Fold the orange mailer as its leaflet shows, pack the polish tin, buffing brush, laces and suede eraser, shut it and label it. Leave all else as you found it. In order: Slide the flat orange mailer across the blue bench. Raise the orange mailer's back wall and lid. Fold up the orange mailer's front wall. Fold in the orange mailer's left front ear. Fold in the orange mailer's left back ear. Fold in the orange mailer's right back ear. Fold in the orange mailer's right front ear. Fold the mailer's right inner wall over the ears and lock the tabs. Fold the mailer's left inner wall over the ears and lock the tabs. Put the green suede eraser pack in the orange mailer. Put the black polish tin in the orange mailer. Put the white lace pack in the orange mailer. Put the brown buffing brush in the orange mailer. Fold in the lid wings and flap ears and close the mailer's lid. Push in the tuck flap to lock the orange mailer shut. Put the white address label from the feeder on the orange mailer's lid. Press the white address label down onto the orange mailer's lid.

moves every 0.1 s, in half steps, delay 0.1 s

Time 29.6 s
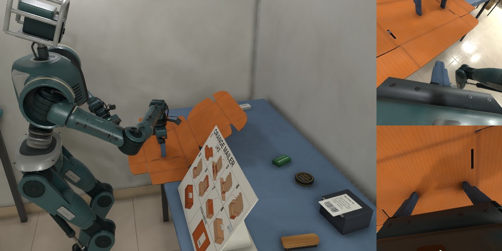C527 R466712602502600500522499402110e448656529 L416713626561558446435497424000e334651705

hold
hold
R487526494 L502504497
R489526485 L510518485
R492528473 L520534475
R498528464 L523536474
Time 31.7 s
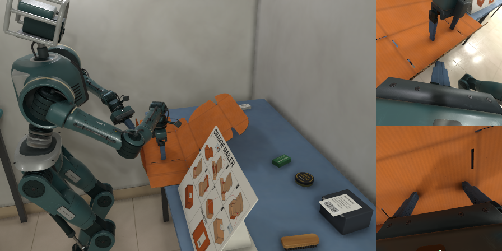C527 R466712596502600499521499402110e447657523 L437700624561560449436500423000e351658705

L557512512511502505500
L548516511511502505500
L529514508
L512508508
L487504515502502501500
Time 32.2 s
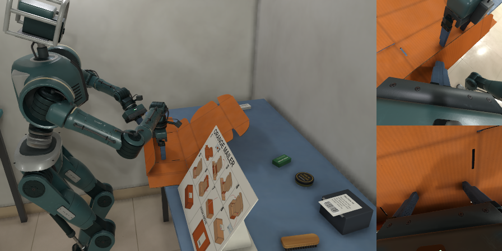C527 R467712596502600500520499402110e447657523 L449701626556568453433503426000e363660703

L464500531502504504500
L443500548504508505500
L432502557506516502500
L432510560511528491500
L437518564515536481500
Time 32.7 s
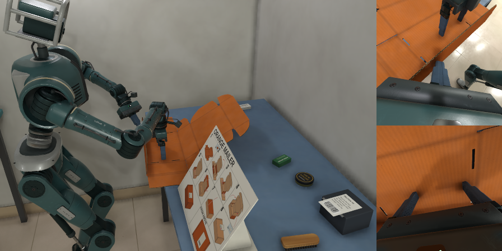C527 R467712596502600499520499402110e447657523 L436700636551570450426505433000e352642713

L449518560515534481500
L461514551513530485500
L480508532510522490500
L500502517508512496500
L524496507508506503500
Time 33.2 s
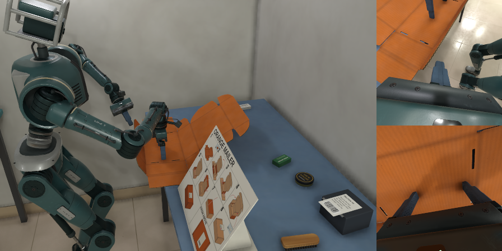C527 R467712596502600499520499402110e447657523 L426703649548569445414523454000e346628715

L544492503509504508500
L553490500511504512500
L557488495513504513500
L552490487514504515500
L544490479514504515500
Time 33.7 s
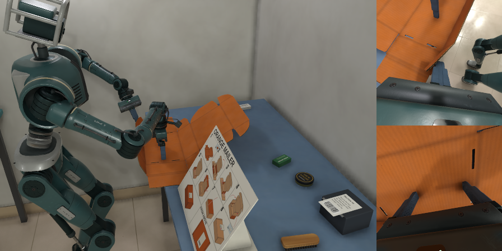C527 R467712596502600499520499402110e447657523 L436701649540576449411520460000e353637714

L538490466515506517500
L533492455515508520500
L529496447517508521500
L522500443517508521500
L511506445515508520500
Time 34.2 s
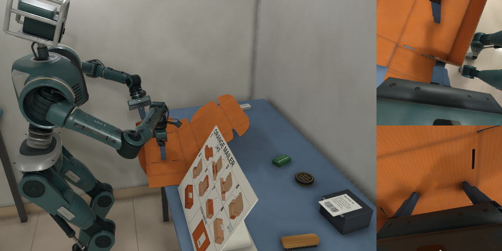C527 R467712596502600499520499402110e447657523 L446698640523588459406510468000e373650707

L503512449515508517500
L492518451514508515500
L484520453515508510500
L477522460514506507500
L475520469512506503500
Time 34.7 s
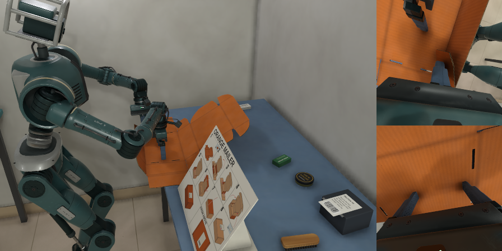C527 R467712596502600499520499402110e447657523 L445702626507595471403500476000e391656697

L484514481509504501500
L494506491
hold
hold
hold
hold
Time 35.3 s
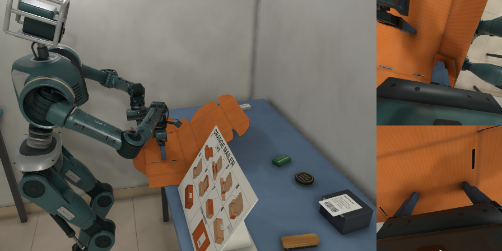C527 R467712596502600499520499402110e447657523 L441704622505597477402500478000e394658694

hold
L503504499
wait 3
L503480507
L505456513497500501500
L518438520493498500500
L534432525489496498500
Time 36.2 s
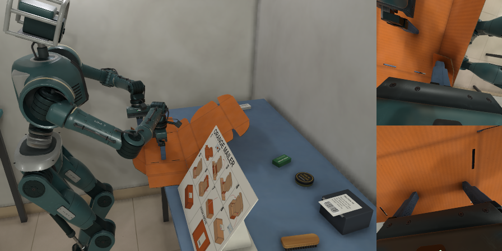C527 R467712596502600499520499402110e447657523 L442700623505597477402500478000e394656695

L543438532487492498500
L552450541486488500500
L560478558482480498500
L568500574479470495500
L574514590475464495500
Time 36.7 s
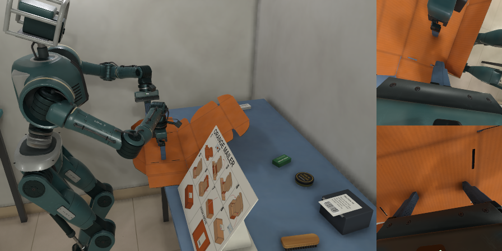C527 R467712596502600499520499402110e447657523 L455686635511593464406498466000e390650701

L580516596472462495500
L582516600472462495500
L583518598473462494500
L591524594476466493500
L594530582482472495500
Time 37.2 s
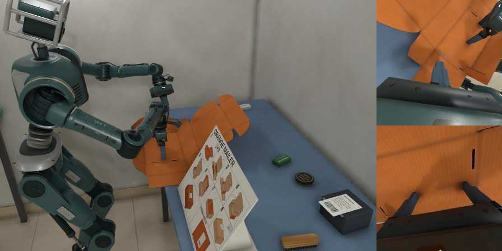C527 R467712596502600499520499402110e447657523 L477690661530580449423490437000e388653701

L590536557489484498500
L578542531
L559544502
L539544478
L524550458
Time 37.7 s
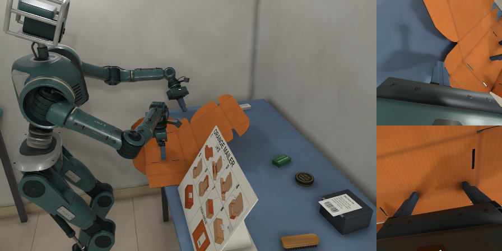C527 R467712596502600499520499402110e447657523 L495699671537576446429485431000e401654691

L515550450e511516476
L507538458
L498518474
L479504478498502503500
L459498479497506508500
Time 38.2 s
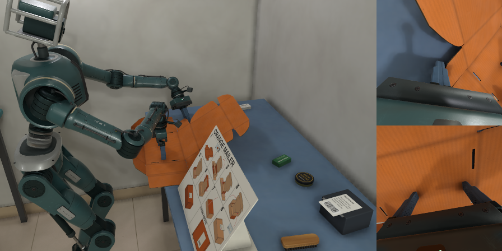C527 R466712596501600499520499402110e447657523 L498708663538576448429487430000e404657686

L441490479496508509500
L427490479496508509500
L418494478497508512500
L423498478497508512500
L440500478499506509500
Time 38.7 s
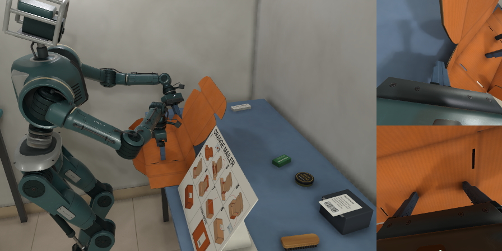C527 R466712595501600499523499403110e447657522 L482702660530577444427481434000e390657697

L456496479502502504500
L473494476504500501500
L486492474504498501500e490490510
L500486461506498499500
L508482450508498498500
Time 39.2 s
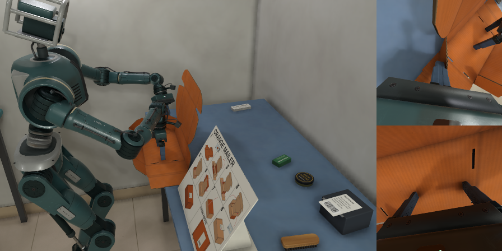C527 R466712595501600499523499403110e447657522 L473700654529580447427482434000e385656700

L516488441508498498500
L521496441506498499500
L525508446506500499500
L528514452506500499500
L533522459506498499500
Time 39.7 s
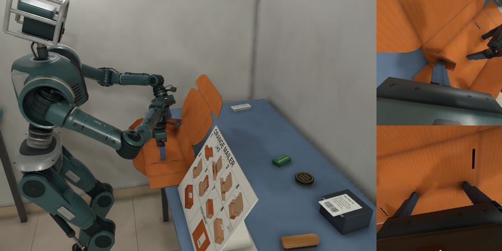C527 R466712595501600499523499403110e447657522 L477698640531582452428488432000e391657696

L540530467506498499500
L541536475507498500500
L540534484
L526522491503500499500
hold
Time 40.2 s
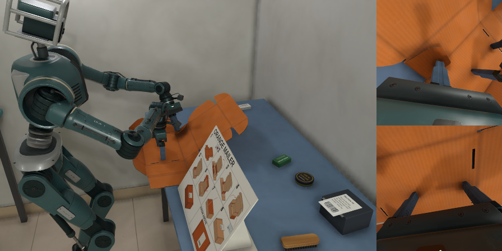C527 R466712595501600499523499403110e447657523 L487705631532584457429492431000e401660686

L503504502
L503504502
hold
hold
L499500502502500501500
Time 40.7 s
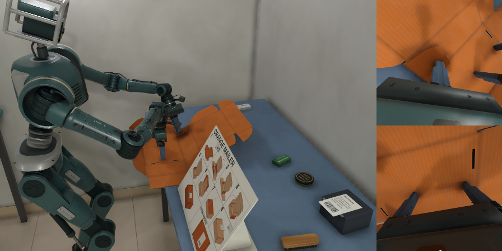C527 R466712595501600499523499403110e447657523 L487705631532584457428492431000e401660686

L482484502508506503500
L462464503515514503540
L447440500523520506540
L440426495526524511540
L449432504526524515540
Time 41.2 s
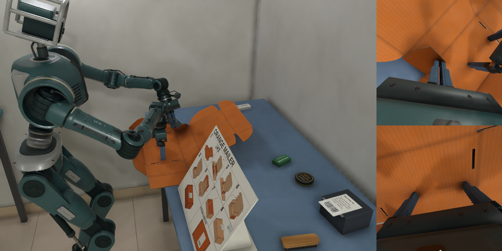C527 R466712595501600499523499403110e447657522 L478695631526590466421499438014e402654690

R501526503 L464452521522522517540
R497526515 L481474552521524519540
R494528530 L492488582521530519540
R488528543e497506537 L501496612524536521540
R483528546 L505498624525538524540
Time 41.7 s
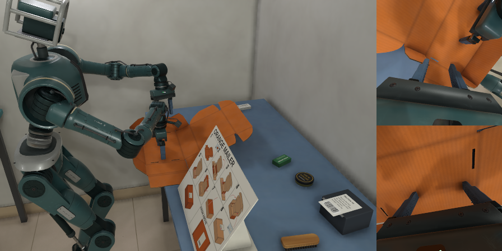C527 R466712599501600499521499402110e448656527 L471686644506598482409497459059e406644693

R482528548 L505498610521534522540
R483528546 L503498580516524516537
R483528546 L502502543512514508500
R483528546 L501504516
R482528544 L503504502
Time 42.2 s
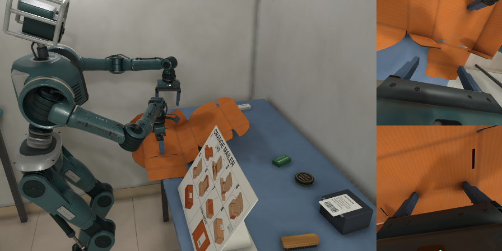C527 R463712610501600499521499402110e447656538 L471685665490599498403489479104e408639693

R483528539
R487528525
hold
hold
hold
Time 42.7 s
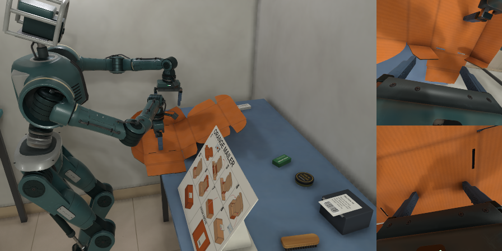C527 R462712616501600499521499402110e446656543 L472685665490599498403490479110e408639693

hold
L503502502
L504504505
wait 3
L514516500499498502500
L527530499
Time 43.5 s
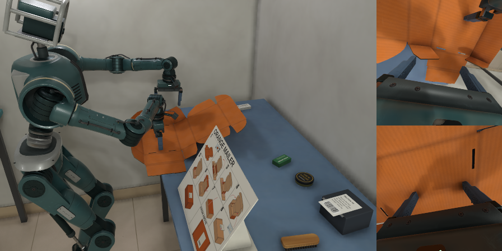C527 R462712616501600499521499402110e446656543 L472685665490599498403490479110e409639692

L528534498499498504500
L517526497498498506500
L495510497496498509500
L473496496497498512500
L460490495497500515500e490492515
